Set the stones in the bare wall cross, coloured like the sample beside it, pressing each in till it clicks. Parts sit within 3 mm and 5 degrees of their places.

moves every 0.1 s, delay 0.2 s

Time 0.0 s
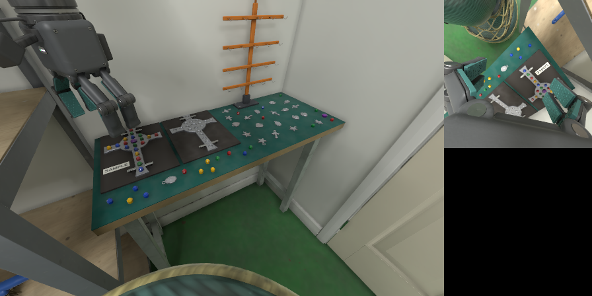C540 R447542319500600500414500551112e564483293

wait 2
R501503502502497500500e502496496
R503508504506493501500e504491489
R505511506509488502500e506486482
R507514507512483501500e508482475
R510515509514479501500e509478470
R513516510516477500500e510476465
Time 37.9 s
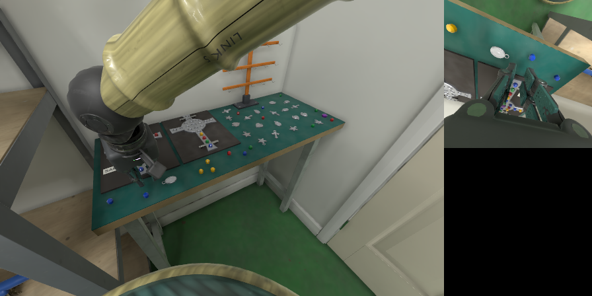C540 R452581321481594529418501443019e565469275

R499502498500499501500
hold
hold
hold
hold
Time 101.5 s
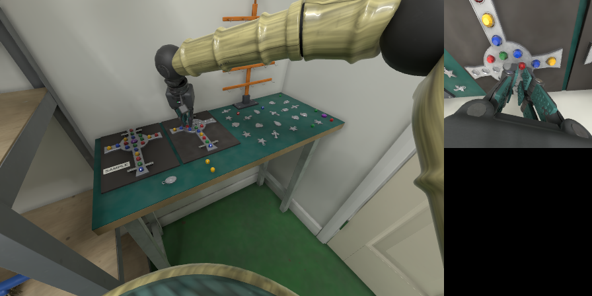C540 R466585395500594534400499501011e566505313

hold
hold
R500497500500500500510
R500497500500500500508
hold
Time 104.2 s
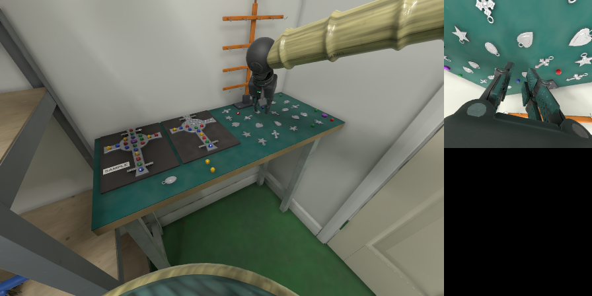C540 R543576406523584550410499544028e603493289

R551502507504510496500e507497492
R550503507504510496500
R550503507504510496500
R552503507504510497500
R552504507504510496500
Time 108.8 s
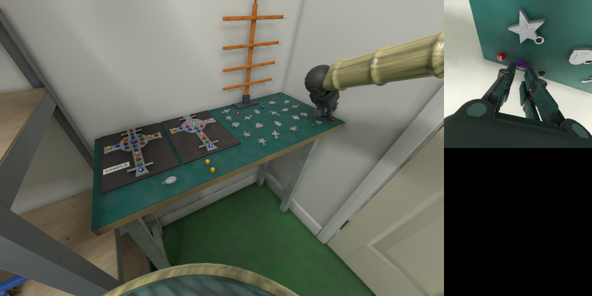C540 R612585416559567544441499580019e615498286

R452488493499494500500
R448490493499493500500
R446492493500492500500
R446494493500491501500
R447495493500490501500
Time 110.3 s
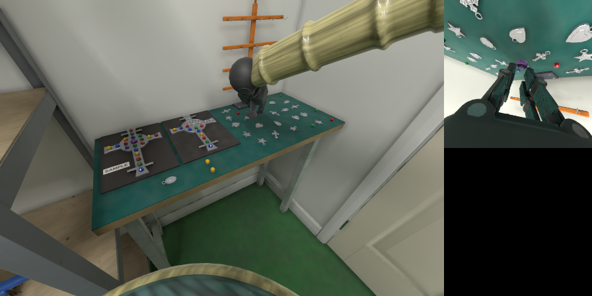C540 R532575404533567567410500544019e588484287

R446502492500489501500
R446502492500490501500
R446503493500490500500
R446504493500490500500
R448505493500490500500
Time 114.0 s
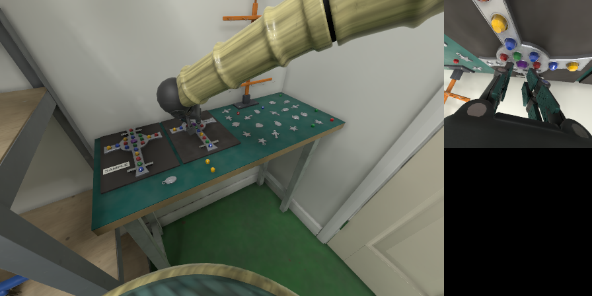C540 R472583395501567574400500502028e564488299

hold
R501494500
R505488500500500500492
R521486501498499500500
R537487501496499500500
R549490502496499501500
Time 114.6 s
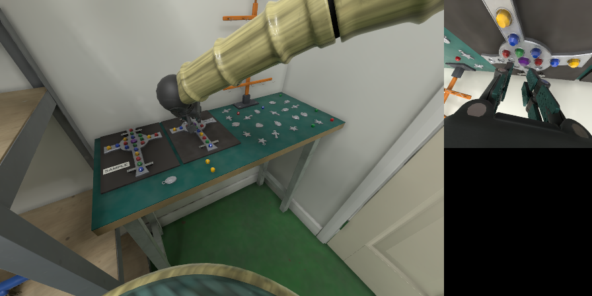C540 R473581395502567574400500502028e565487298

R553492502495499500500
R556495502494499500500
R556497502494499500500
R555499502494498500500
R555499502493498500500
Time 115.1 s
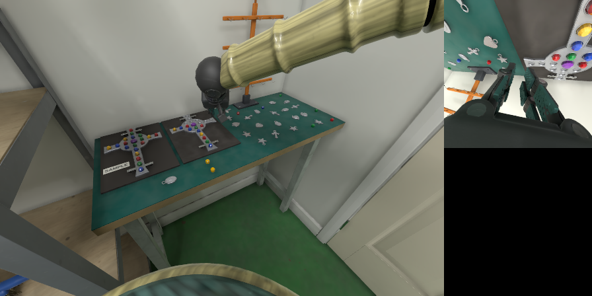C540 R498576396500573568400500500020e588487291

R556500502493498500500
R556501503493499499500
R555502503493499499500
R554503502493498499500
R556503502493498499500
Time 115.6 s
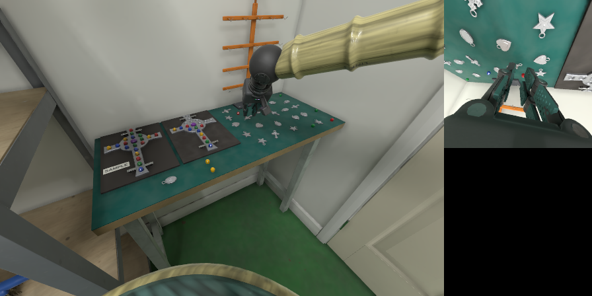C540 R529575397497581559400500496020e613494283

R556504502493499500500
R555505503493499500500
R555506502493498499500
R555506502493498499500
R554507502494499499500
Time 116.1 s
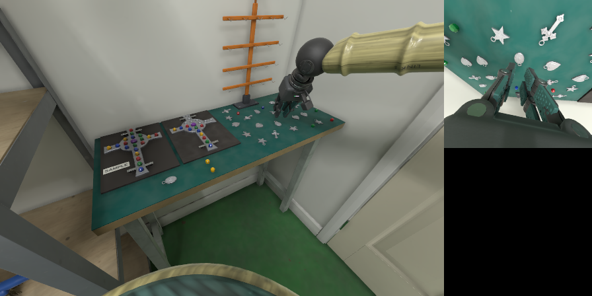C540 R559577399496588548400499493020e633505276

R547509502494499499500
R539509502495499499500
R527508502495499499500
R518506501496499499500
R507503501
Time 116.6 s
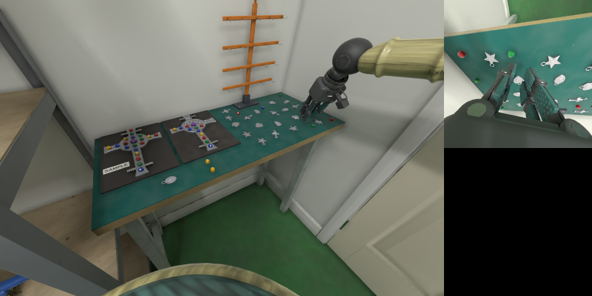C540 R586582400495593538401499489020e644515272

R502501501
hold
hold
hold
hold
hold
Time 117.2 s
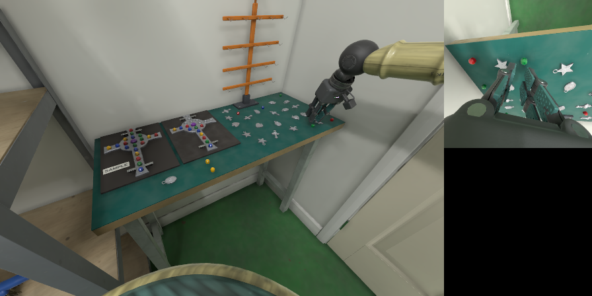C540 R591583400496594534401500489020e645517272

R498503498
R497506497
R498507499
R499507500
R499505500
R500503500
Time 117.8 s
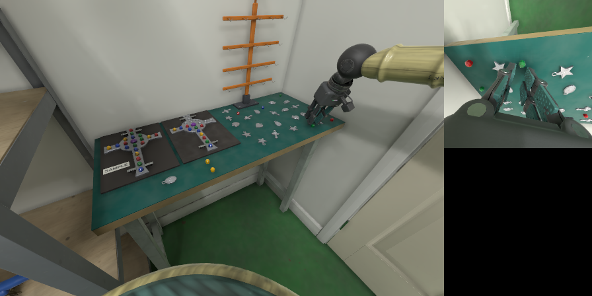C540 R590586400496594534401500489020e645518272

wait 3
R499499500
hold
R499499500
R499499500
hold
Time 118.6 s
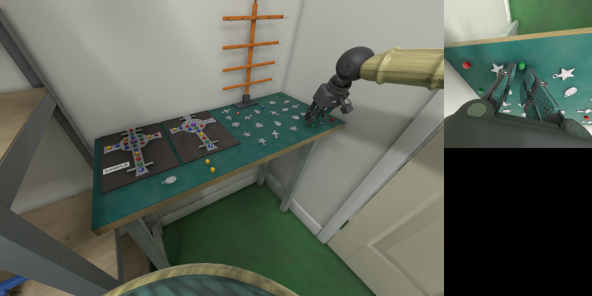C540 R590587400496594534401500489020e645518272

hold
R500500500
hold
hold
R500500500
hold
R501501500
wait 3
R499499500500500500480
hold
R500500500
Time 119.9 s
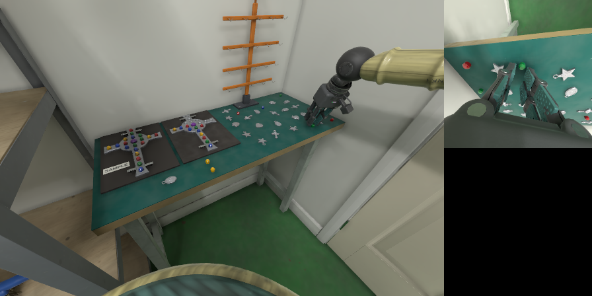C540 R590587400496594534401500489020e645518272

hold
hold
hold
R499492499
R496485499
R481482499500501500500
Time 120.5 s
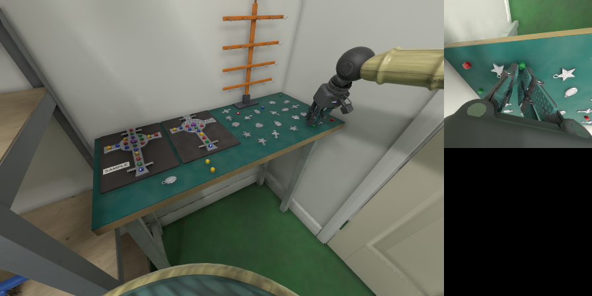C540 R590587400496594534401500489011e645518272

R465485500500502499500
R454488501500502499500e474480514
R449490501500502500500
R448493501500503500500
R447494502500503500500
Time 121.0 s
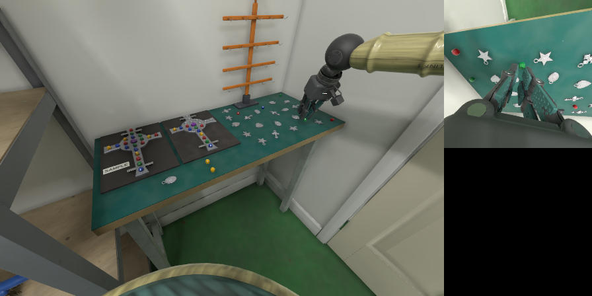C540 R577579400497594534400501491011e638511275

R447495501500503501500
R447496501500504501500
R447497501500504500500e464485518
R446498501500503500500e462485518
R447499501500503500500
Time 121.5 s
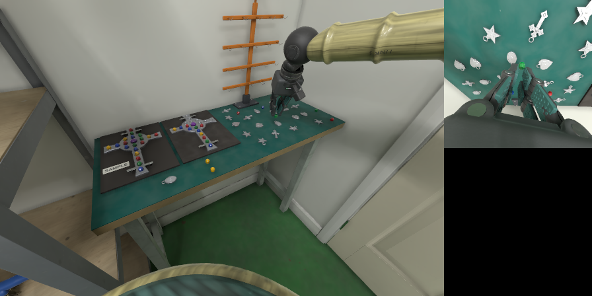C540 R548576400499594534400500497011e621504286

R447500501500504501500
R447501501501504501500
R447501501501503500500
R448502501500503500500e457494515
R447503501500503500500
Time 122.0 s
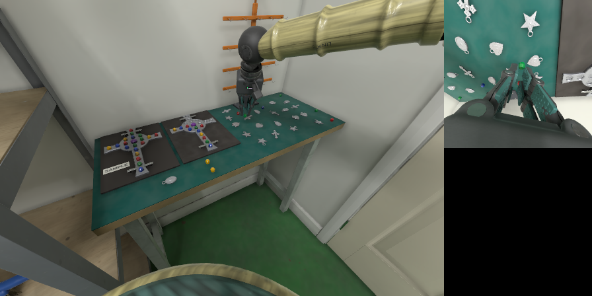C540 R519576400502594534400500504011e601498295

R447503501500503500500
R448505501500503501500
R456507501501503501500
R464507500501503500500e467500508
R475507500500502500500e475500505
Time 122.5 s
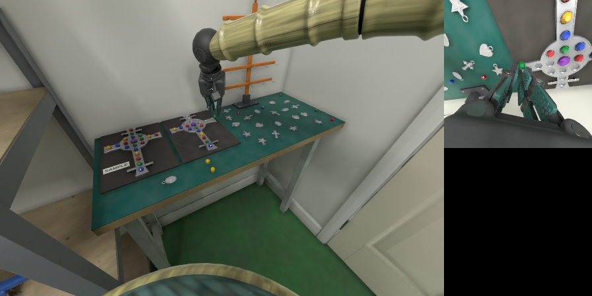C540 R491578401504594533401500510011e577497304

R484505500500502500500
R493503500
hold
hold
hold
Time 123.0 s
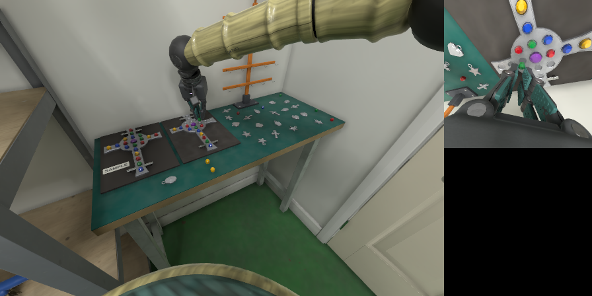C540 R478581401505594534401500515011e565497307

hold
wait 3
R500505500
R500509500
R500510501
R500508500
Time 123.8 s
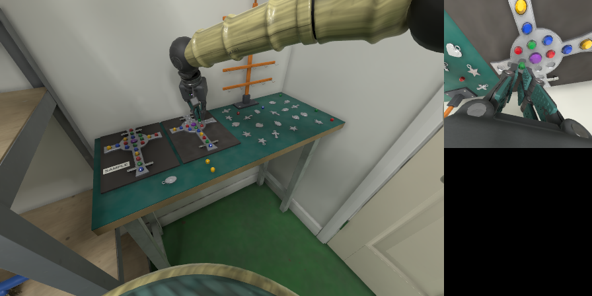C540 R478583401505594534401500514011e565497307

R500511501
R500516502
R500517502
hold
hold
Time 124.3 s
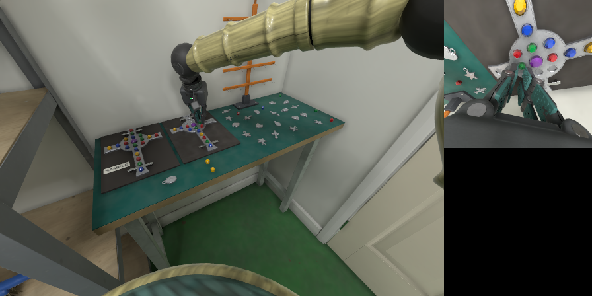C540 R478586402505594533401500515012e565499309

R500507501
R500500500
R500498500
hold
hold
R500498500500500500510
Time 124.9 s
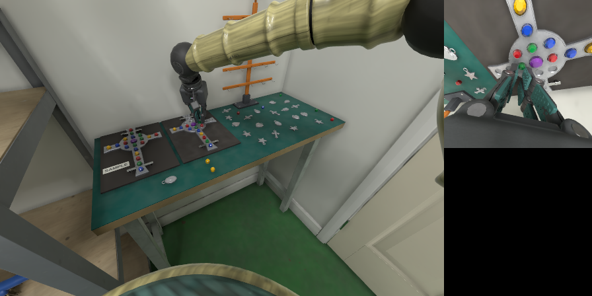C540 R478585401505594534401500514011e566499308

R500498500500500500508
hold
hold
hold
hold
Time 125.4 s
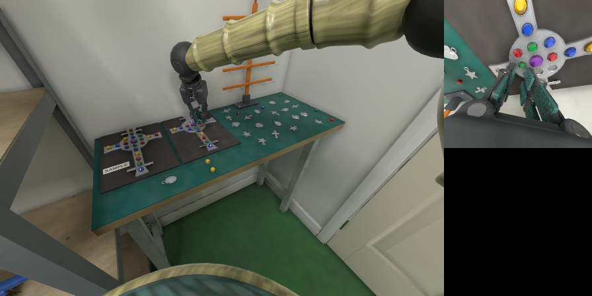C540 R478585401505594534401500514019e566499308

R500494499
R501487496
R503482483500496500500e511487487
R506482469500491500500e522482481
R508485457500487500500e531483478
R509492450500485500500e536486478
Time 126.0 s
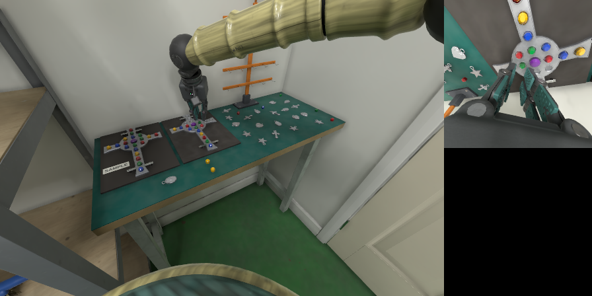C540 R479579396504594534401500510019e568496305

R508498448500484500500e538490479
R508502447499484500500e537494480
R509506446499483500500e537498482
R509509448499483500500e536501485
R507511455499483500500e531505489
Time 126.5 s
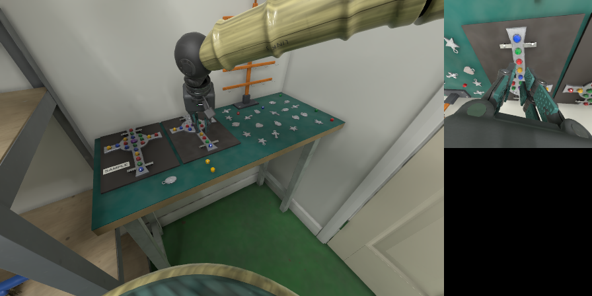C540 R484577369494594535402500482019e586489293

R505513463499484500500
R503511474498487500500
R502509484498489500500
R501506493499493500500
R500503498
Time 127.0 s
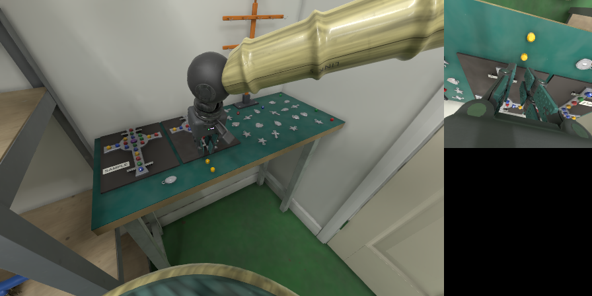C540 R487582349485594531411500455019e602491288

hold
hold
R500500500
hold
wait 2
R500503500
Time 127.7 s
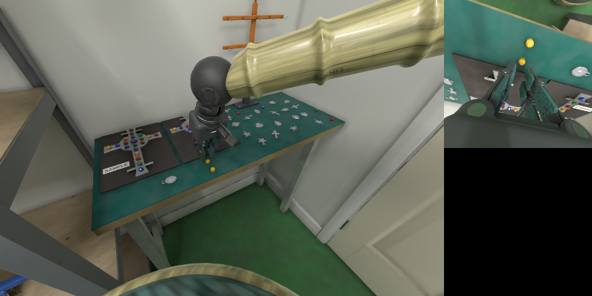C540 R487583348483594530412500452019e604493288

R500507500
R500509500
R500507501
R499505501
hold
hold
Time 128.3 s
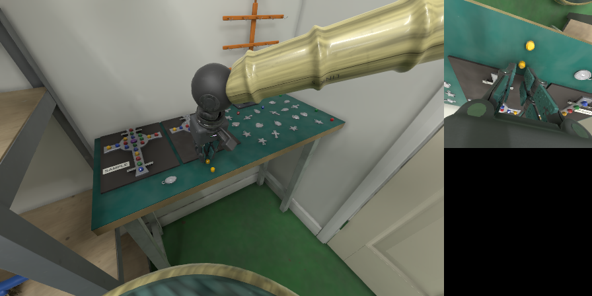C540 R487586348483594530412500452019e604494290

hold
R500500500500500500480
hold
hold
hold
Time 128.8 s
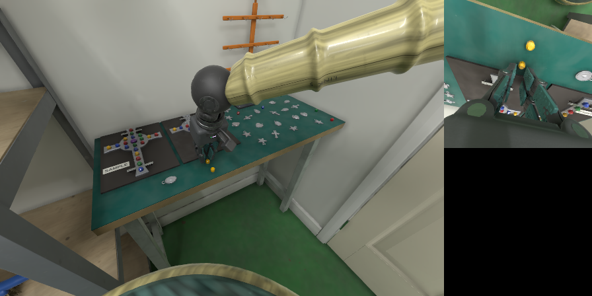C540 R487587348483594530412500452013e603494290

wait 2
R501492499
R501484502
R499479517500503500500
R497480535500507500500e485496505
R496485547500510499500
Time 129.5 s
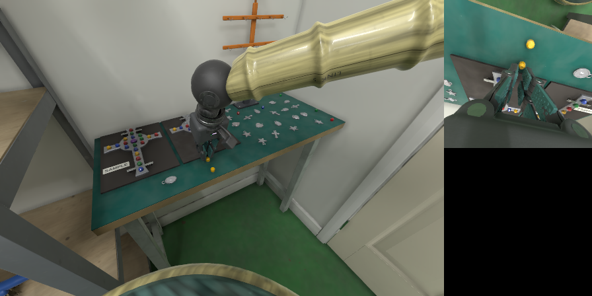C540 R487583348483594530412500452011e604494289

R495488553501512500500
R496494555501513500500
R496497556501514500500
R496501556501514500500e467506519
R496504555501513500500e466507519
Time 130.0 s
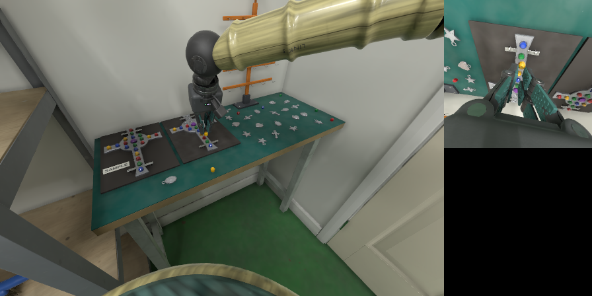C540 R485576373489594532405500468011e593494296

R497506548502513500500e469509518
R498509540502513500500e473509516
R499510528501511500500
R499508517501509500500
R500505508501506500500
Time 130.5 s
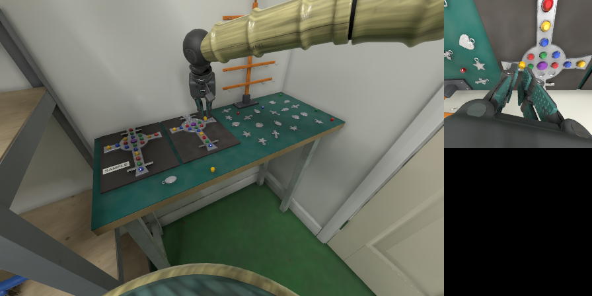C540 R483578400497594533400500493011e577499306

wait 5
R500500500
hold
hold
R500505500
R500510500
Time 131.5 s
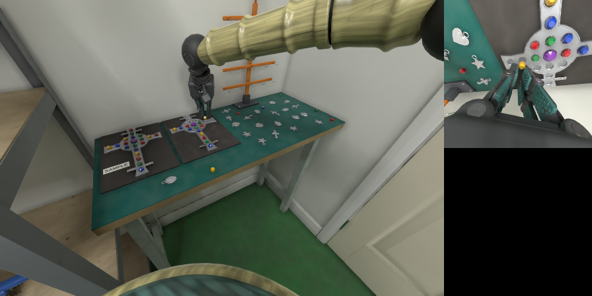C540 R483581405500594534400500502011e573501308

R500511500
R500509500
R500511501
R500516502
R500517502
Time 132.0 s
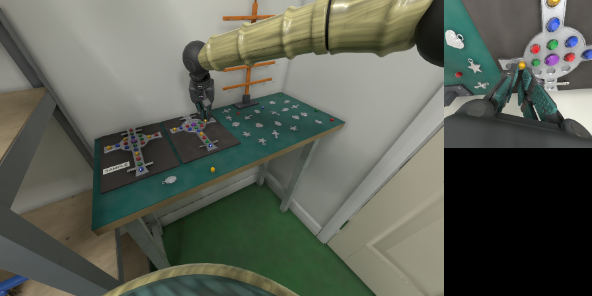C540 R483585405500594534400499502011e573502310

hold
hold
R500506501
R500499500
R500498500
